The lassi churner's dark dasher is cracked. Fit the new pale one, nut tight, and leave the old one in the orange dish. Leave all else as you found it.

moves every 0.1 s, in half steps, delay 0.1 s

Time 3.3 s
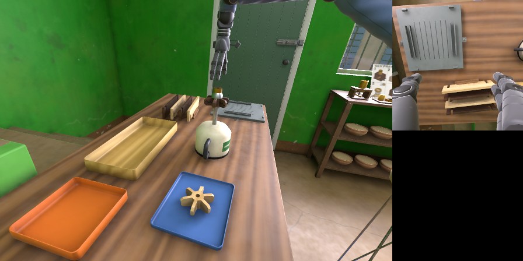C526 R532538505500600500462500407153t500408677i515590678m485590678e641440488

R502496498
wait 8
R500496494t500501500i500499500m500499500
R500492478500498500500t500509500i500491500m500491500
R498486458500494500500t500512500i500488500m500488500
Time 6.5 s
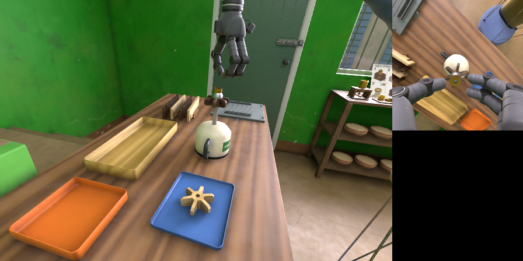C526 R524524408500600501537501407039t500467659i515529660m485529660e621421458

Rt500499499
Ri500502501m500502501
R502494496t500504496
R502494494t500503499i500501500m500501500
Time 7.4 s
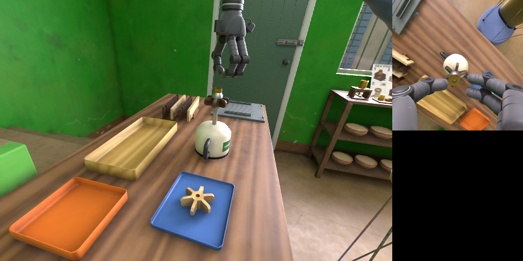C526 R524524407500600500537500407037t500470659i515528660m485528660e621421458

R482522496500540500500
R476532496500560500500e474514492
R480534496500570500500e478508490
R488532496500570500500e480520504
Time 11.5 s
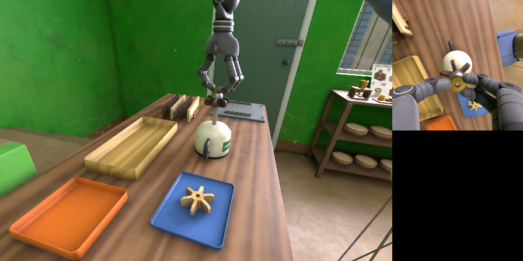C526 R519537407501600499584499445020t500476658i515518660m485517660e617419452

R498498498500396502500e508472470
R498498498500394502500
R498498498500394502500
R498498498500394502500e508474468
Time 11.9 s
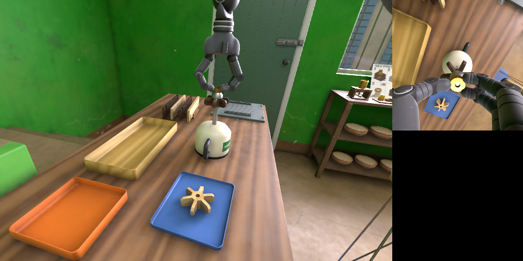C526 R519537408501600500598499518020t500476658i515518660m485517660e619413445

R498498498498392502500
R498498498498390502500
R498498496500390502500e506474460
R498498496500390502500
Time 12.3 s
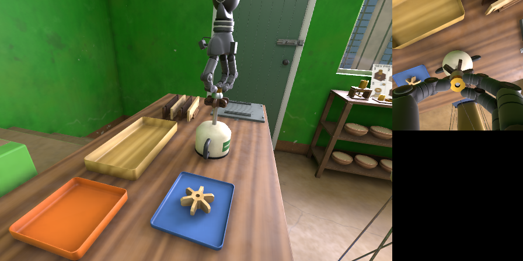C526 R520537408501600500558499581020t500476658i515518660m485517660e621407437

R496498496498392502500
R498498496498396502500e502490478
R498498496498400502500t500505498i500494498m500495498e500498492
R498498494498400502500t500501500i500499500m500499500e496504500
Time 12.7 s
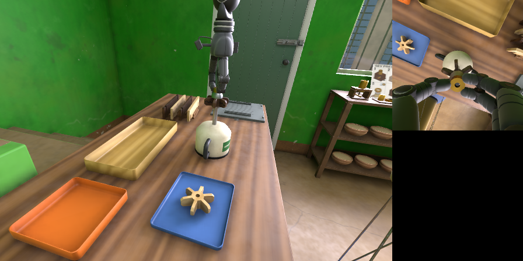C526 R520537408500600500485500599020t500476658i515518660m485517660e622402429

R498498494498406500500t500499500i500501500m500501500e494506504
R498498494500440500500t500498500i500503500m500503500
R498500494500476500500t500496499i500504500m500504500
Rt500496499i500505500m500505500
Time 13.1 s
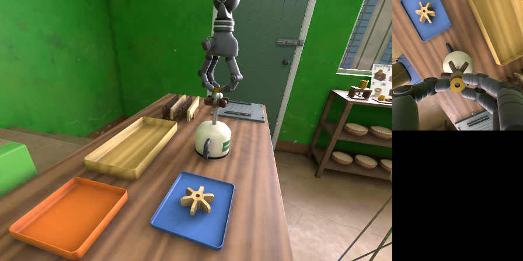C526 R519537408500600500431500572022t500474659i515519660m485518660e622402429

hold
Rt500501500
R502496498500520500500i500502500m500503500e492522536
R502496498500562500500e486546576
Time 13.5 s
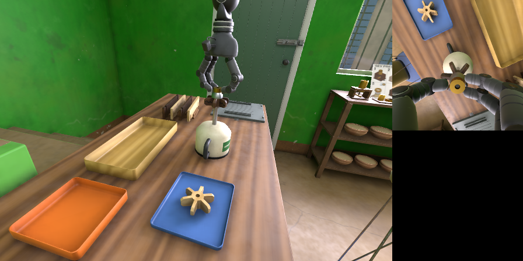C526 R519537408500600500430500571030t500470658i515523661m485523660e622402429

R504496500500594500500t500502501
R504496500502606498500
R502496494502606498500
R500496492502606500500
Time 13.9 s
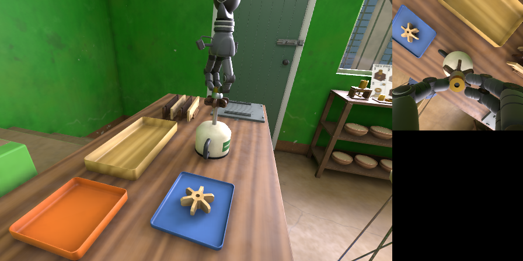C526 R520537408500600500479500598030t500473659i515525661m485525660e621410442

R500498496500604500500
R500498500500604498500
R502498500500604498500
R502498496500604498500e486528526
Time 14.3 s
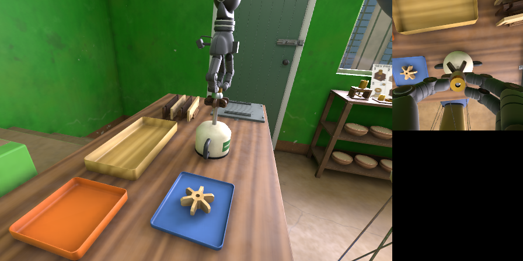C526 R519537408500600500553500585029t500473659i515525661m485525660e619416450

R502498496500604500500
R500496496502604500500
R502498498502604498500
R500498498500604498500e486530520
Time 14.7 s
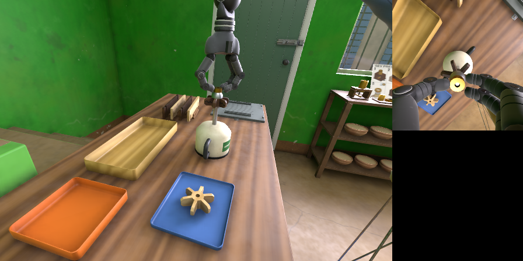C526 R519537408499600500597501525029t500473659i515525661m485525660e617422456

R502498498500604498500
R502496498500604500500
R500498498500602500500e488528520
R502500498500600498500
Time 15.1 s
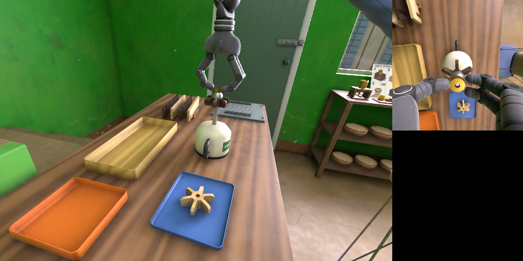C526 R519536408500600500588500452029t500473659i515525661m485525660e615428460

R502498496500600498500
R502498496500600498500e488528514
R500496498500600498500
R502496498500600498500
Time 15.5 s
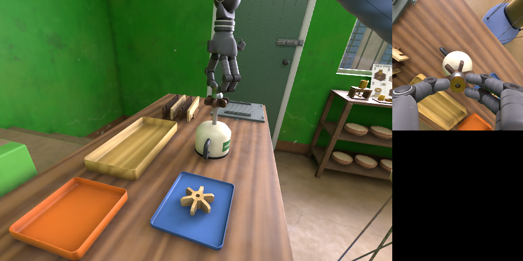C526 R519537408500600500534500406029t500473659i515525661m485525660e613433464

R502498498502600498500e490524514
R502498498502600500500
R500498496500600500500e490522510
R502498496500596498500e498504500
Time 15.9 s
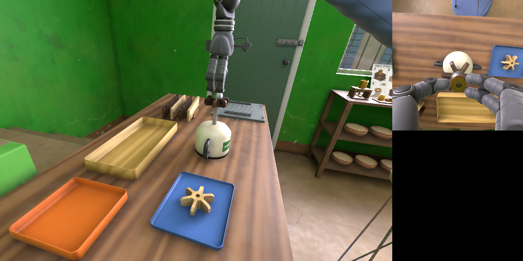C526 R519536408500600500463500407029t500473659i515525661m485525660e611438466

R502498496500592498500e502490492
R502496496500594500500
R502496498500596500500e494518512
R500498500500598500500t500505500i500494500m500495500e494514508
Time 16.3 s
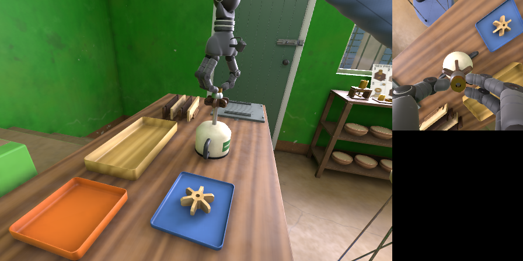C526 R519536408500600500412500453029t500473659i515525661m485525660e611438466

R500498496500596500500e500492494
R502498494500592500500t500505500m500495500e500496496
R502496496500568500500t500499499i500494499m500495499
R500498498500534500500i500499499m500495500
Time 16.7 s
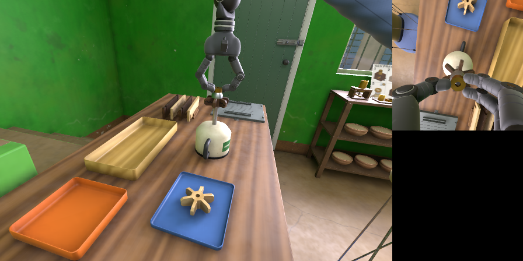C526 R520537408500600500402500520022t500476660i515520661m485521660e611438466

Rm500495500
Rm500495500
Rt500503499i500498499m500500499
Rt500506498i500496498m500498498
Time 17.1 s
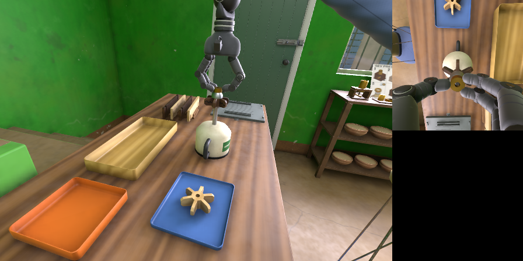C526 R519537408500600500406500534021t500475659i515519660m485516661e611439467

R502498496500490500500t500506498i500495498m500497497e500492494
R502498496500456500500e506476484
R502496496500420500500t500505498i500494498m500496498
R502496496500402500500e506478484
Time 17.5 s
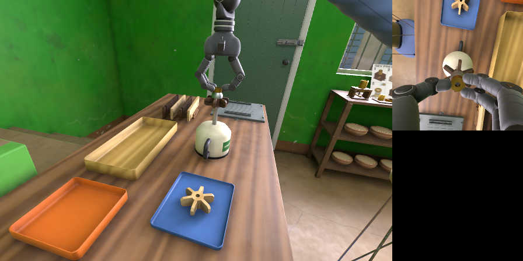C526 R519537408500600500401500514019t500477658i515519660m485517660e612436465

R502496496500400500500t500506498i500493498m500494498
R502496496500400502500t500507497i500492497e506478484
R502498496500400502500
R502498496502398502500m500494497e506478482
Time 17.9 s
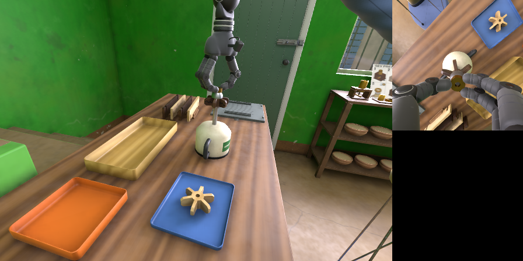C526 R519537408500600499412500453018t500477658i515519660m485517660e613431462

R502498496502398500500
R502498496500396500500e506476478
R504498496500396500500
R504498498500396502500
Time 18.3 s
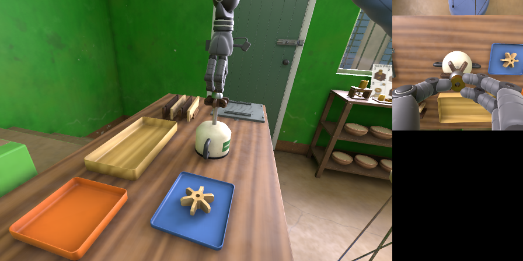C526 R519537408500600500467500406018t500477658i515518660m485516660e615426458

R502498498502396502500e506474476
R504498498502396502500
R502498498502396502500e506472470
R502498498500396500500
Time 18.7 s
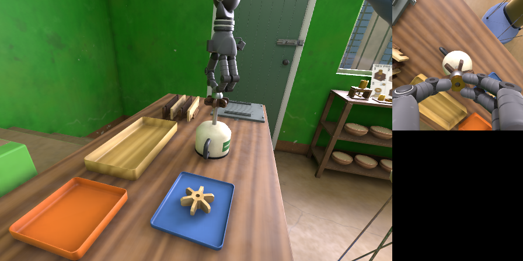C526 R519536408500600500549500413018t500477658i515518660m485516660e617420453

R502498498500394500500
R502498498500396502500e506474470
R502498498500396502500
R502498498500396502500
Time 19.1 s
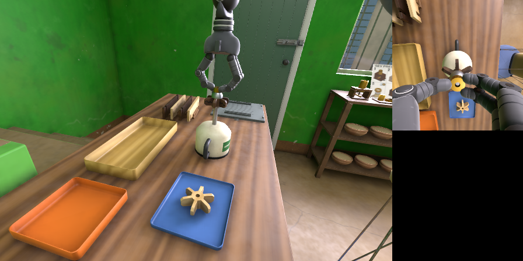C526 R519536408501600500596499471018t500477658i515518660m485516660e619414446

R500498498500396502500e508474466
R500498498500392502500
R500498498500392502500
R500500498500390502500e506476462
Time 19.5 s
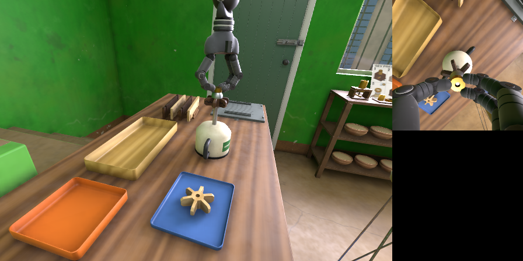C526 R519536408501600500589499546018t500477658i515518660m485516660e621408438

R500500498498392502500
R500498496498394502500
R500498496498398502500e502492484
R500500496500400502500e498500498
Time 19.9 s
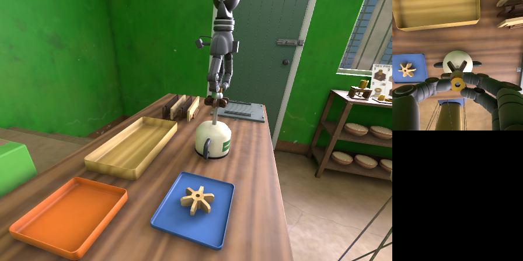C526 R520536408501600500540500592018t500477658i515519660m485517660e622402429

R500500496500400502500e496506506
R500500496498400502500t500505498i500495498m500496499e496506506
R500500496498400500500t500501500i500499500m500499500e496506508
R500500496500404500500t500499500i500501500m500501500e494506506
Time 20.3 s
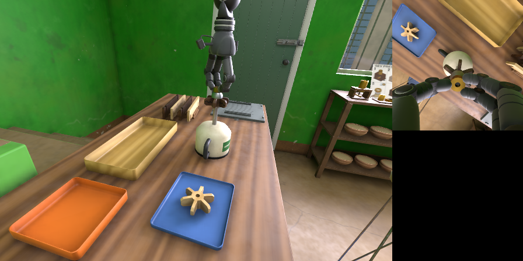C526 R520536408500600500461500592019t500477658i515519660m485517660e623402428

R500500494500436500500t500497500i500503500m500503500
Rt500496500i500504500m500504500
Rt500495500i500506500m500506500
R500498498500500500500t500499500i500504500m500507500
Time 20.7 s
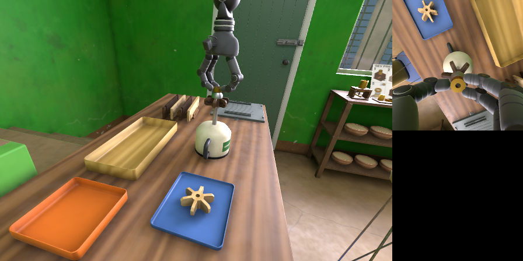C526 R519536408500600500430500571025t500473659i515522660m485520660e623401428

Rm500507500
Rm500503500
R502496496500506500500m500500499e494510516
R502496496500540500500m500499500e488538562
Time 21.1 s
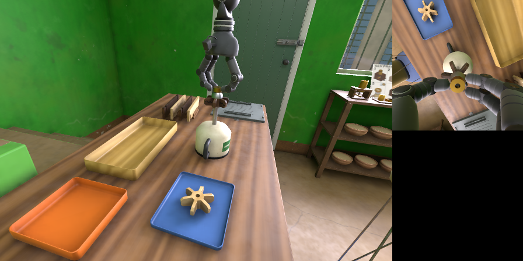C526 R519536408500600500430500571030t500473659i515525661m485527660e623402428

R502498498500582500500m500499500e484552582
R502498502500602500500m500499500
R500496498500606498500
R502496494500606498500
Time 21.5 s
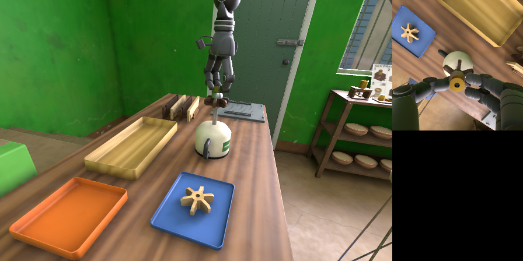C526 R519536408500600500480500598030t500473659i515525661m485525660e621409441

R500498496502604498500
R500498498502604498500e484530530
R502498498500604498500
R502498498500604500500
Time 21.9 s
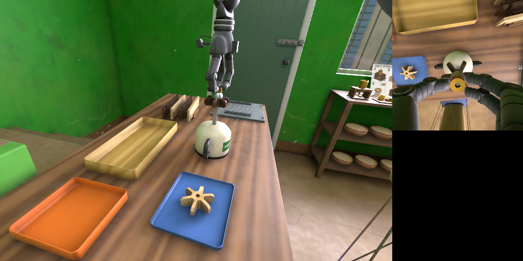C526 R519536408500600500553500585030t500473659i515525661m485525660e619415449

R502498498502604500500e486530526
R502498496502604498500
R500496496500602498500
R500498498500604498500e488532524
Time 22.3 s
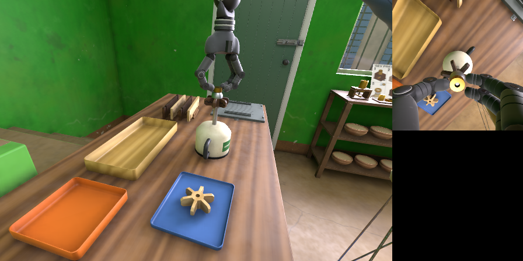C526 R519536408500600500597500526030t500473659i515525661m485525660e617421454

R502498500500606500500
R502498496500604500500
R500496498500602498500e486526518
R500498498500600498500
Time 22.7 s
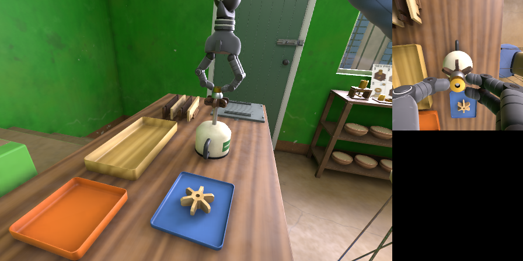C526 R519536408499600500588500452030t500473659i515525661m485525660e615428460

R502498496502600498500
R504500498502600498500e488528514
R502498498500600498500
R500496496500598500500e490524514
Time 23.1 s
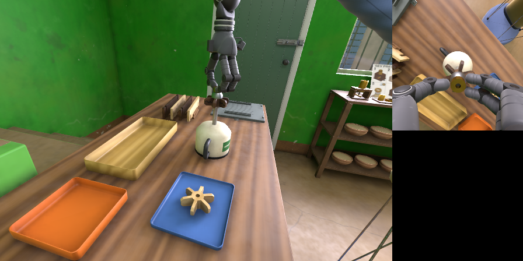C526 R519536408500600500533500406030t500473659i515525661m485525660e613432463

R502498496500600500500
R502498496500600500500e490524512
R502498498500600498500
R500496498500598498500e490516506
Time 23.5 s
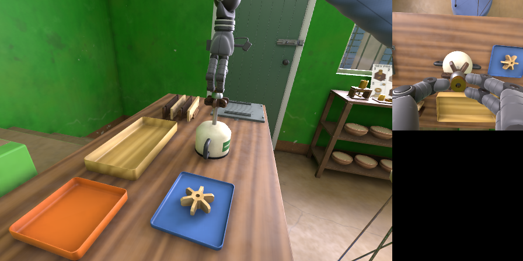C526 R519536408500600500463500407030t500473659i515525661m485525660e611437466

R500498498500596498500e500494496
R502496496500592500500e502492496
R504496496500594500500
R502498498500598500500t500501500i500499500m500499500e492522512
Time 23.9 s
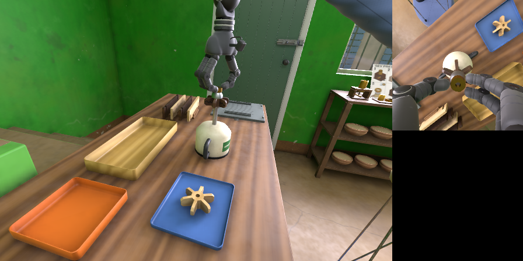C526 R519536408500600500412500452030t500473659i515525661m485525660e611437466

R500500500500598498500t500505500i500494500m500495500e498500498
R500498496500594498500e500490492
R502494494500582500500t500504500i500494500m500495500
R502496496502552500500t500498500i500494500m500495500
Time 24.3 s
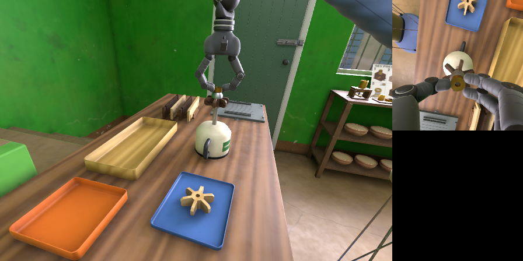C526 R519536408500600500401501512023t500476659i515521661m485522660e611437466

Ri500500499m500495500
R500498498500502500500i500500499m500495500
Rt500501499i500498499m500499500
R502498498500490500500t500504499i500496499m500499499e504492496
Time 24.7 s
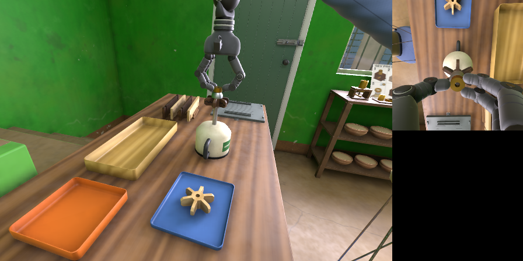C526 R519536408500600500406500534022t500474659i515520660m485517660e610439467

R502498496500456500500t500506498i500494498m500498498e508476484
R502498496500420502500t500506498i500494498m500497498
R502498496500402502500i500493497e508478486
R502498496500400500500t500506497m500496498
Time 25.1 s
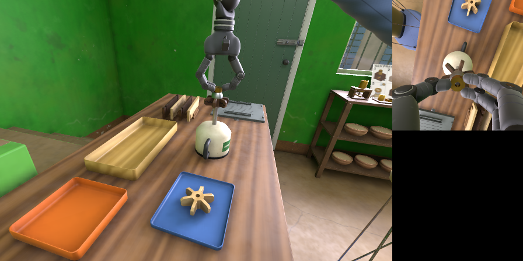C526 R519536408500600500400500497020t500476659i515520661m485517660e612435464

R502498496500398500500i500492497m500495498e506478484
R502498496500398502500t500506497i500491496
R504496496500398502500e506478484
R504498496500398500500
